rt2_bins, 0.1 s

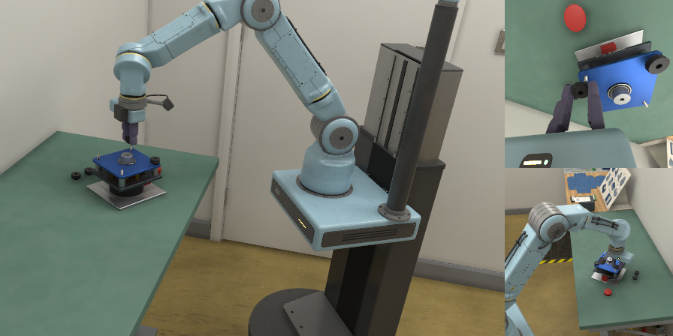R 612 -35 115, 0 0 -100, -38 92 0, 22. Base. Camera 825 1254 692, -35 -83 -44, -93 34 11

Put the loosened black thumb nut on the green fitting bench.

0 132 116 122 128 128 128 192 128 128 128
